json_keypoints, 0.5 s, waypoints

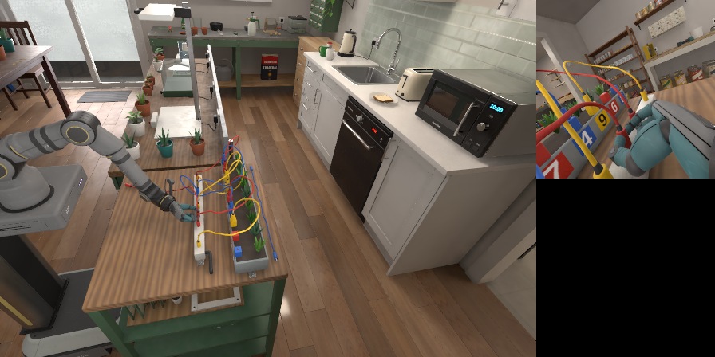R 623 -115 847, 95 -4 -32, -3 -100 3, 0, tips 19 30 89, 15 48 92, 6 38 53. Base. Camera 665 -833 1595, 22 75 -63, 97 -24 6
{"arm": {"points": [509.5, -110.5, 885.8, 623.3, -104.7, 846.8, 622.7, -125.1, 847.4], "thumb": [19.3, 29.9, 89.4], "index": [15.3, 48.1, 91.9], "middle": [5.8, 37.7, 52.8]}, "base": [0.0, 0.0, 0.000]}

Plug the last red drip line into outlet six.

{"arm": {"points": [508.3, -108.7, 884.6, 621.6, -102.6, 844.4, 621.1, -122.6, 844.8], "thumb": [18.6, 50.3, 76.4], "index": [21.4, 26.1, 74.1], "middle": [5.8, 37.0, 53.5]}, "base": [-0.1, 0.1, 0.000]}
